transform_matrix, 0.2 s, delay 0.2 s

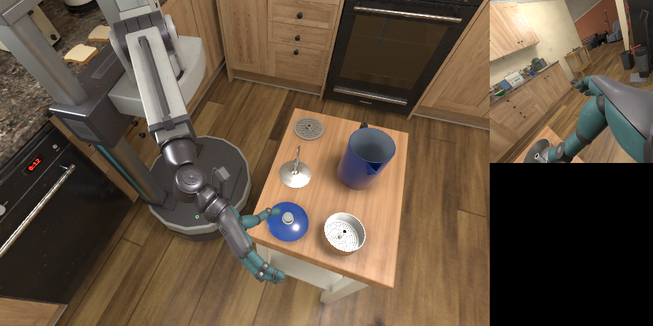R 555 -445 987, 89 24 -39, 29 -95 6, 93, tips 15 -22 116, 21 115 112, 4 117 116, -13 117 112, -29 113 90. Camera 571 -605 1550, -22 50 -84, 96 29 -8
matrix: 0.361 0.292 0.886 0.555 0.171 -0.954 0.245 -0.445 0.917 0.063 -0.395 0.987; gripper: 0.093; thumb: 0.015 -0.022 0.116; index: 0.021 0.115 0.112; middle: 0.004 0.117 0.116; ring: -0.013 0.117 0.112; little: -0.029 0.113 0.090

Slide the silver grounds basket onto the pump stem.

matrix: 0.466 0.373 0.803 0.634 0.228 -0.927 0.299 -0.393 0.855 0.044 -0.516 0.945; thumb: 0.016 -0.022 0.116
